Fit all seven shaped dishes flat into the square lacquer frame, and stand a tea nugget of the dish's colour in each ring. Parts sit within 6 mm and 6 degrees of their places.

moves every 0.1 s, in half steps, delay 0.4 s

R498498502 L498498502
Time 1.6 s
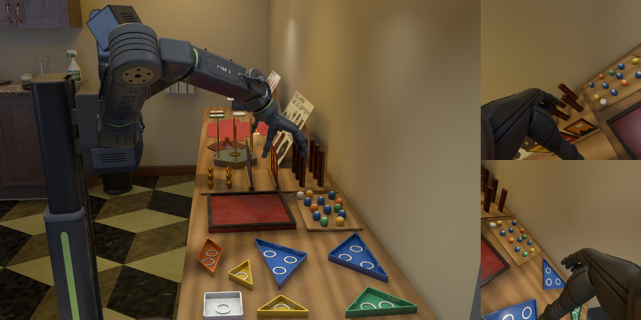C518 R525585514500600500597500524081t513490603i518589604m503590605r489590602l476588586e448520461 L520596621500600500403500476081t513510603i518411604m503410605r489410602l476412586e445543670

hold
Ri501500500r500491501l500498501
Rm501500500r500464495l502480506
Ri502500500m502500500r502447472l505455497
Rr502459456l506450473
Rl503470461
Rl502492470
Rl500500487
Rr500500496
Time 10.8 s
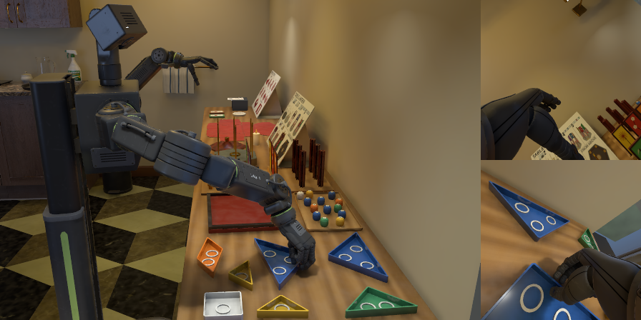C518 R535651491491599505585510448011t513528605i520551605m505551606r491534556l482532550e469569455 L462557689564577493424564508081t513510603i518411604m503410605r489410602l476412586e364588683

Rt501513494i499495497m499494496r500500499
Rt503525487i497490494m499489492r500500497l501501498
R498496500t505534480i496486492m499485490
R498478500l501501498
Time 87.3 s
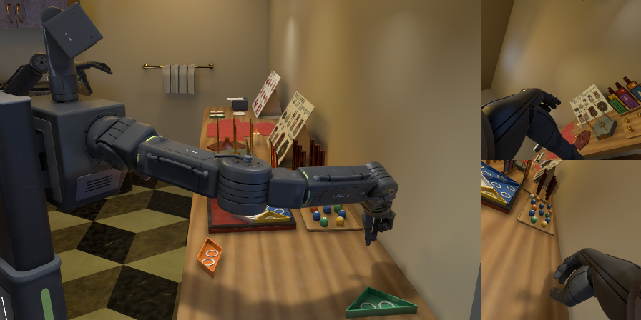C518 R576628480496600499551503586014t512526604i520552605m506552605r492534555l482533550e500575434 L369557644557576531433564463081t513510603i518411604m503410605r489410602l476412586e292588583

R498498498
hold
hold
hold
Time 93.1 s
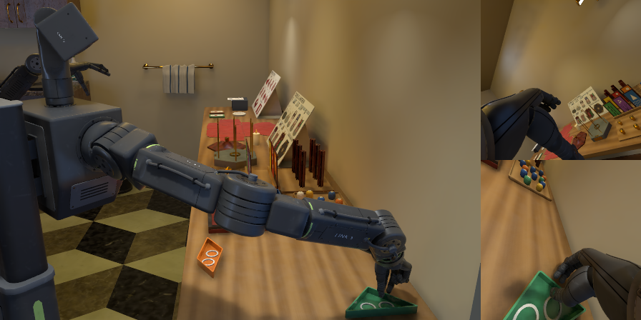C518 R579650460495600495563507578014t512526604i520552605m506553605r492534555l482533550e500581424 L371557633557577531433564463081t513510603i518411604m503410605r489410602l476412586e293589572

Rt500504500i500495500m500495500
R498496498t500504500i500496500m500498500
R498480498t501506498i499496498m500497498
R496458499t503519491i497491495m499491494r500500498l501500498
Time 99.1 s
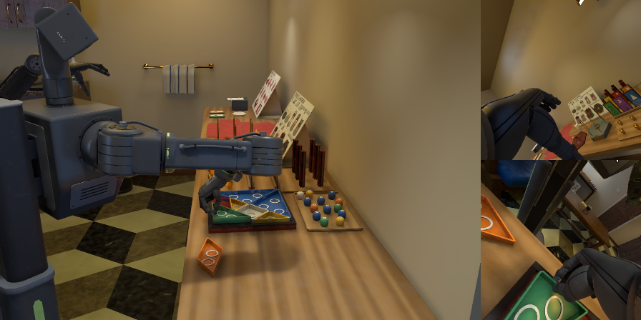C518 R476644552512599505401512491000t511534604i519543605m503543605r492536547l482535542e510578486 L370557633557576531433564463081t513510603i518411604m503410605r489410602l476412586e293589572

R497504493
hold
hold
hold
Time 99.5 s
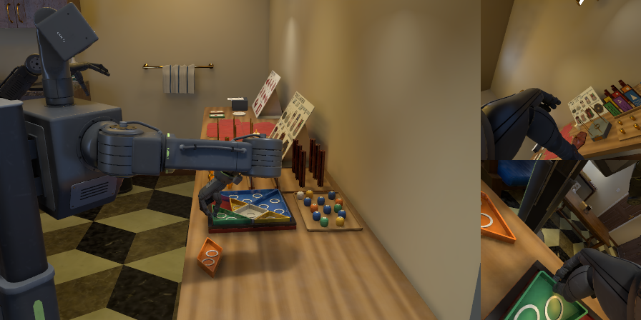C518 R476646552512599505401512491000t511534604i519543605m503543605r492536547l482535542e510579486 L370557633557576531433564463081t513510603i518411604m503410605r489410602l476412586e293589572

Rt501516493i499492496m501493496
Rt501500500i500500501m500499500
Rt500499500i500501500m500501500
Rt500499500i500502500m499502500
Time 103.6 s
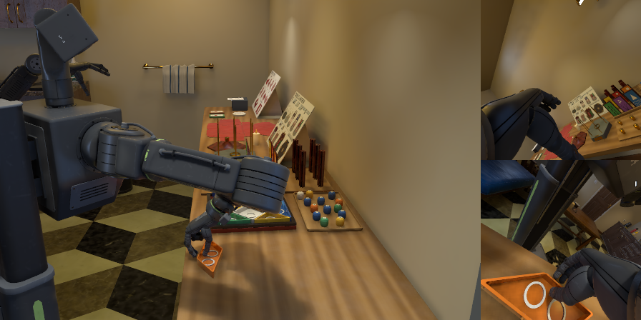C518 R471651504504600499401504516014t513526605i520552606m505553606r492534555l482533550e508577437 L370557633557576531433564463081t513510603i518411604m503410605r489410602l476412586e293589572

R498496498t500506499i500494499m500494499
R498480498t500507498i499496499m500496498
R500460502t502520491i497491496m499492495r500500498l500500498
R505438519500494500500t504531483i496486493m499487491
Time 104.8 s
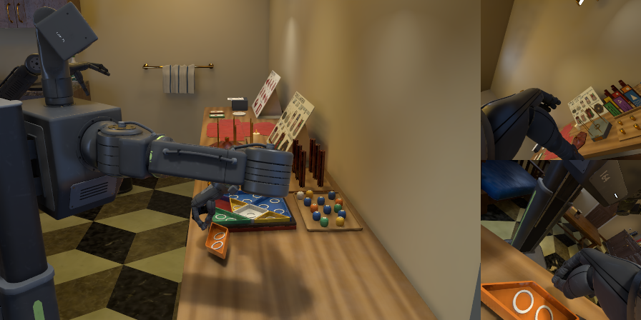C518 R474636517504600499400504503000t513541602i519543605m505539602r492534552l483533547e511574447 L370557633557576531433564463081t513510603i518411604m503410605r489410602l476412586e293588572

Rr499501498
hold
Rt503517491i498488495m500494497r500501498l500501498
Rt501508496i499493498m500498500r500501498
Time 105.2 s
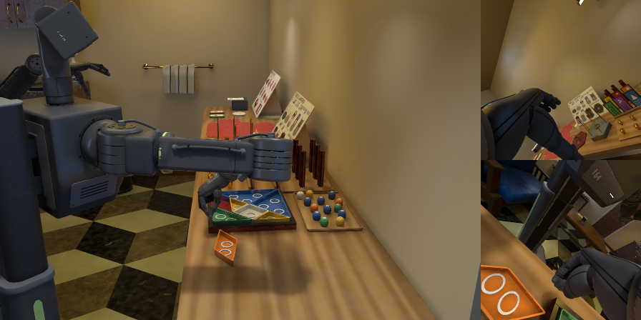C518 R477635529503600500401503490000t513541602i519543605m505539602r492534549l482533544e513573464 L370557633557577531433564463081t513510603i518411604m503410605r489410602l476412586e293588572

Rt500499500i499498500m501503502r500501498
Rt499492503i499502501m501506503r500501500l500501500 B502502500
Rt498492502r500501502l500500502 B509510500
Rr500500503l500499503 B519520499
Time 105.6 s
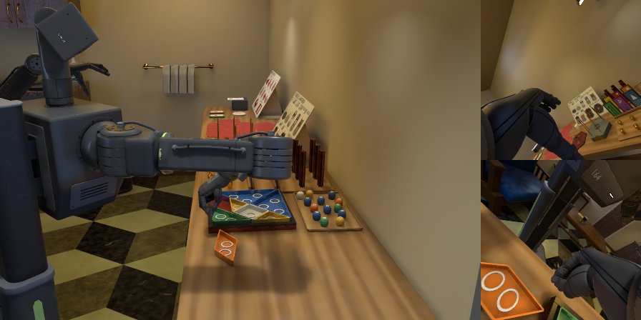C518 R477635530504600500401504490000t513544600i521541604m503537601r492535547l482535542e513573465 L370557633557576531433564463081t513510603i518411604m503410605r489410602l476412586e293589572

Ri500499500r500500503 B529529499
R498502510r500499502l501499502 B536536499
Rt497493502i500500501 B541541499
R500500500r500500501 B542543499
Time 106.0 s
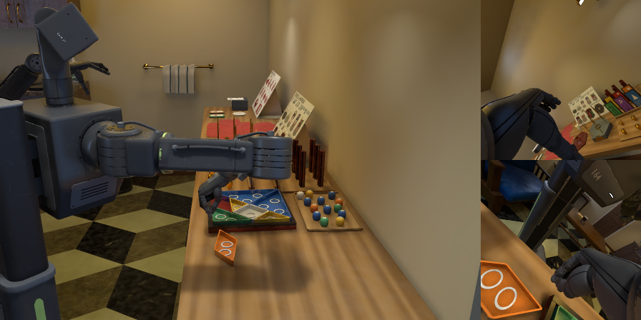C518 R477635532504600501401504490000t514543600i521544606m504537601r492536547l482535543e513573467 L370556635557576531433565464081t513510603i518411604m503410605r489410602l476412586e293589574

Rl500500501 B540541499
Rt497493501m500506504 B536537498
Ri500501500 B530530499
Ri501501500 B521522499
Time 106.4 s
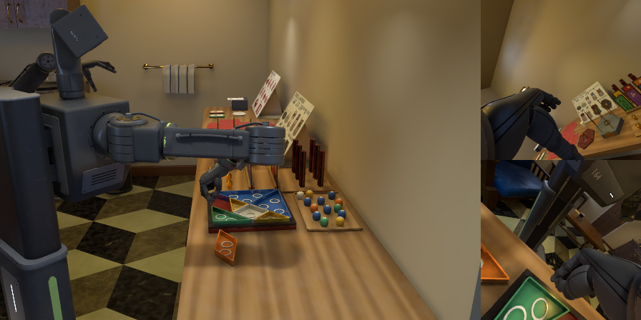C518 R476635556504600500401504490000t514543600i522544606m504537601r492535550l482534545e512573488 L369557659557577531433564463081t513510603i518411604m503410605r489410602l476412586e292589595

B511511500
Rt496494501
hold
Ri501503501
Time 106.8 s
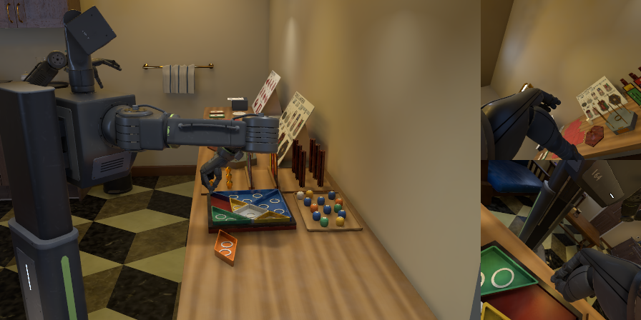C518 R474635577504600500401504491000t514541599i521543606m504535601r492535551l482534546e510573509 L368557681557577530433564463081t513510603i518411604m503410605r489410602l476412586e290589618

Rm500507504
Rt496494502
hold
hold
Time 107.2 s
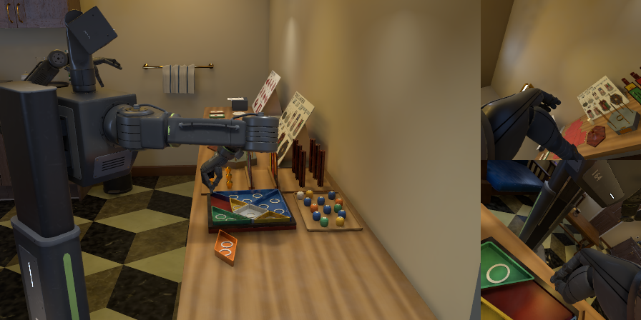C518 R474635578504600501401504491000t513540599i521542606m504536601r492535551l482534546e510573513 L368556681557576531433565464081t513510603i518411604m503410605r489410602l476412586e290589622

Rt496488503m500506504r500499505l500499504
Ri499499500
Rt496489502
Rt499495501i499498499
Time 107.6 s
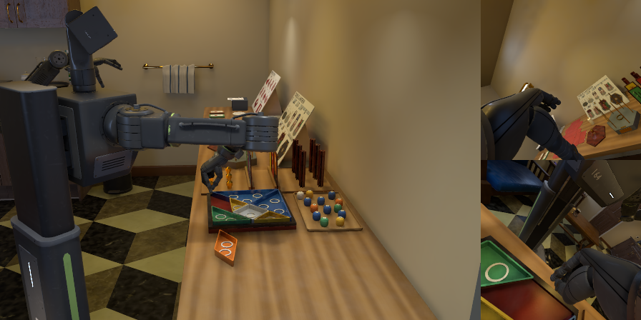C518 R474635579504600500401504491000t514539599i523545606m504537602r492535551l482534546e510573514 L368557682557577530433564463081t513510603i518411604m503410605r489410602l476412586e290589622

hold
Rt501495501i499498499m501499499
R498504498t502509498i497493498m500493496r500500499l500500499
R496508497t504522492i496488495m499488493r500500497l501500498
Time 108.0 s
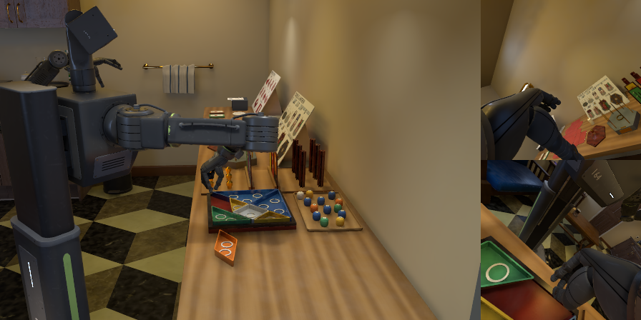C518 R474635578504600500401504491003t510527602i522544606m504543606r492534555l482533550e510573513 L368557682557576530433564464081t513510603i518411604m503410605r489410602l476412586e290589622

R494514497t505528487i495485492m499487491
R494514497t503519491i497492495m499491494r500500498l501501498
R496512497t502509497i498498499m499496498r500500498l501500498
Rt501500500i501500500m499500500r500500498l500500498
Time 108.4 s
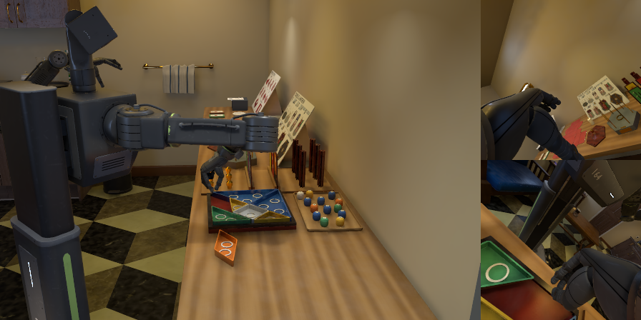C518 R474635578504600500401504491000t511530601i519539604m504538603r492534555l482533549e510573513 L368557682557576530433564464081t513510603i518411604m503410605r489410602l476412586e290589622

Rt500493502i503502501m500503502r500500498l500500498
Rr500500498l500500498
Rr499501498l500501499
Rt501504499i499498499m500497498r499501500
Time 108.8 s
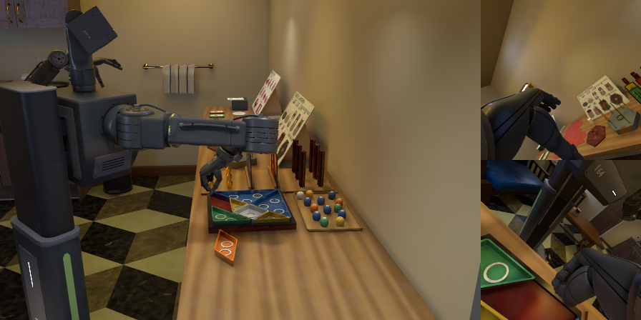C518 R473638578504600500401504491000t512535600i518539604m504538603r492534552l483533547e510574514 L368557682557576530433564464081t513510603i518411604m503410605r489410602l476412586e290589622

Rt503518493i497492496m499491494
Rt504526487i496487493m499487491r500501500
R503500482500502500500t503520490i497491495m498492494
R507500457500508500500t501506498i500502500m499502499r500500502l500500501
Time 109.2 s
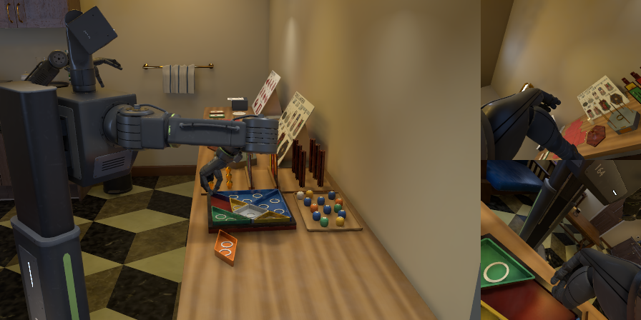C518 R473638578504600500401504491000t512529602i520540605m504540605r492534549l482534545e510574514 L368557682557576530433564464081t513510603i518411604m503410605r489410602l476412586e290589622

R514502425500514500500t499493503i502508501m500513503r500499504l501498503
R520504400500518500500t499489503i503512502m500514503r500500503l500499505
R520508394500520500500t499489503i502512502m500512503r500500503
R520510400500520500500i501507501l500500502
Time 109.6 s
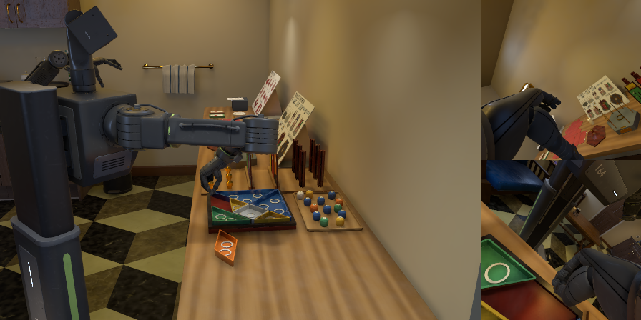C518 R473638577504600500400504491000t513535600i517540604m505537602r492535550l482534545e510574513 L368557682557576530433564464081t513510603i518411604m503410605r489410602l476412586e290589622

R516510422500514500500t500498501
R510506449498508500500r500499501
R504504474498504502500t501501500m500500499
Rm500499499
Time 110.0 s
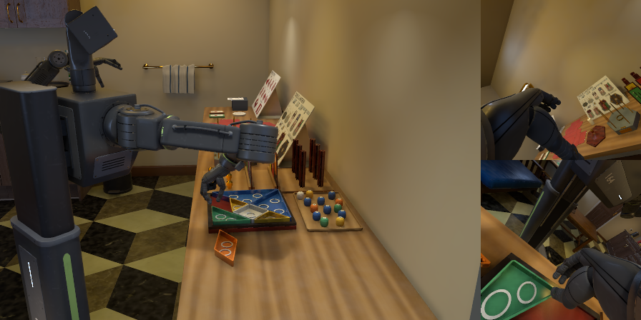C518 R477639561504600501400504502014t512526603i521553606m505552606r492535554l482533550e508574496 L368557682557576530433564464081t513510603i518411604m503410605r489410602l476412586e290589622

Rt501501500i499499499
Rt500501501
hold
hold
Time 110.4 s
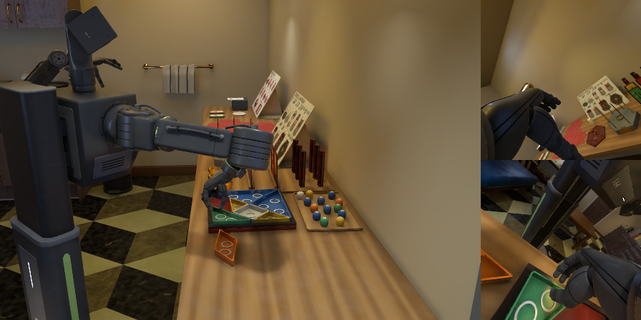C518 R478640553504600500400504507016t512525604i521554606m505554606r492534555l482533550e504574485 L368557682557576530433564464081t513510603i518411604m503410605r489410602l476412586e290589622

B499499500
B493493500
B482483500
B472473500
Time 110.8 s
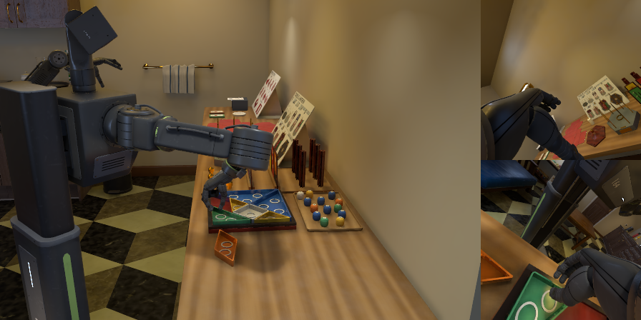C518 R478640553503600500400503507014t512526605i520552605m505553605r492534555l482533550e504574484 L368557682557576530433564464081t513510603i518411604m503410605r489410602l476412586e290589622

B464466500
B460462500
R500500498 B460462499
B465466499
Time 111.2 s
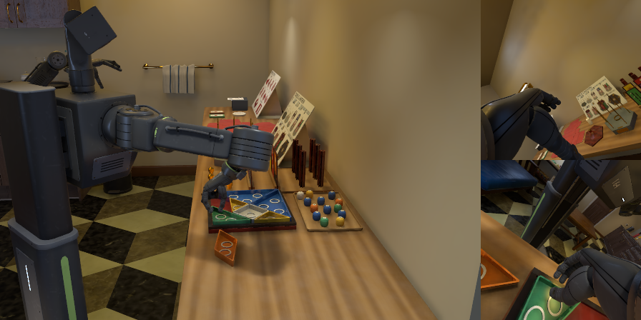C518 R478640547504600499400504507014t512526605i520552605m505553605r492534555l482533550e504574479 L368558677557577530433564463081t513510603i518411604m503410605r489410602l476412586e290589617

B473474500
B484484500
hold
hold
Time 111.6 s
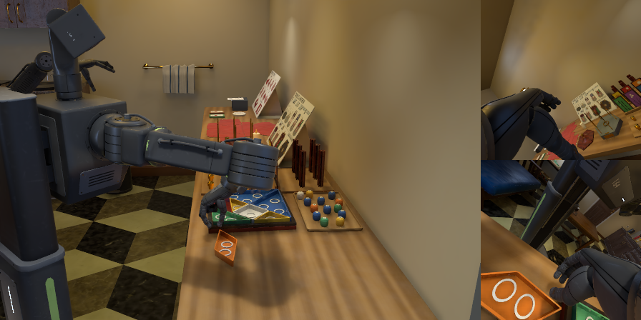C518 R479640522503600500400503507014t512526605i520552605m505553605r492534555l482533550e505574457 L369556651557576531433565464081t513510603i518411604m503410605r489410602l476412586e291589595

hold
hold
hold
R501506496
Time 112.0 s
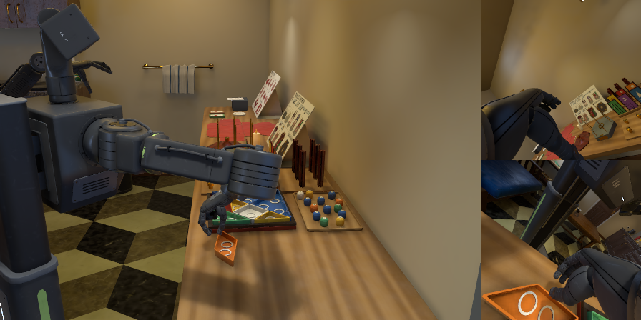C518 R480640514503600500400503507014t512526605i520552605m505553605r492534555l482533550e505574446 L370556643557576531433565464081t513510603i518411604m503410605r489410602l476412586e292589584

R504512503
R507518507
R507520505
R506516503
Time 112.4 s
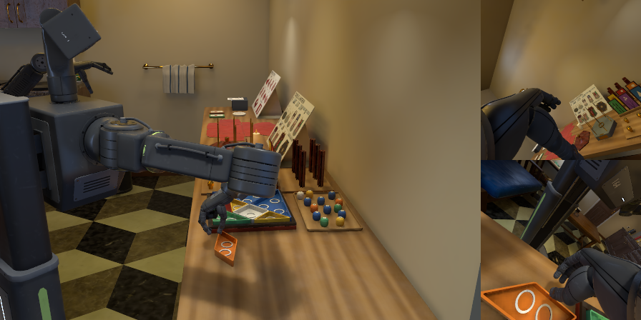C518 R480640515503600500400503507014t512526605i520552605m505553605r492534555l482533550e505574446 L370557644557576530433564464081t513510603i518411604m503410605r489410602l476412586e292589584

R502510500
R502504500
hold
hold
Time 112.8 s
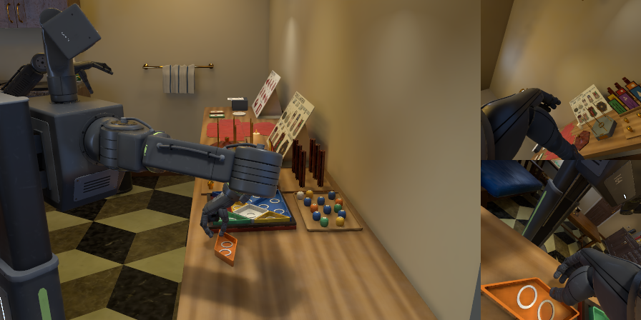C518 R481643516503600499400503507014t512526605i520552605m505553605r492534555l482533550e506574448 L370557644557577530433564464081t513510603i518411604m503410605r489410602l476412586e292589584

hold
hold
hold
R496510497
R494520497
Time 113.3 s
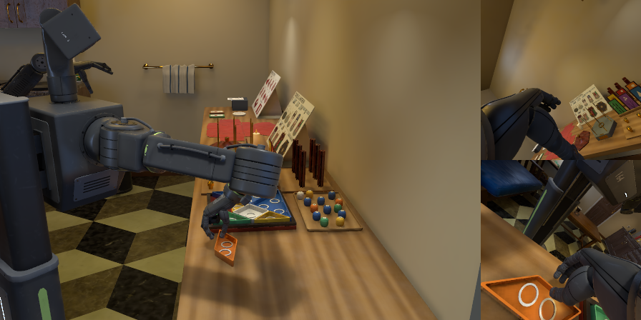C518 R481644516503600500400503507014t512526605i520552605m505553605r492534555l482533550e506575448 L370557644557576530433564464081t513510603i518411604m503410605r489410602l476412586e292589584

R495528495
R497530495
R496524497
R498518498
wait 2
